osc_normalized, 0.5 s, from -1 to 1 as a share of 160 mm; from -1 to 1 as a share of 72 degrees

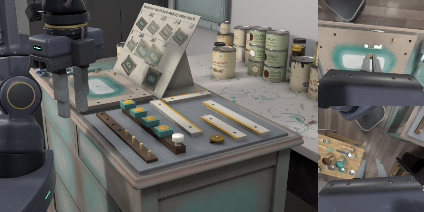R 352 -184 237, 0 0 -100, 50 86 0, 26. L 98 570 89, 0 -1 -100, -58 81 -1, 6. Base. Camera 587 -814 480, -14 93 -35, 99 14 -1

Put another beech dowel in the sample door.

[0.003, 0.004, 0.000, 0.000, 0.000, 0.000, 0.52, -0.365, 0.559, -0.020, -0.002, 0.001, 0.001, 0.99, 0.000, 0.000, 0.000]
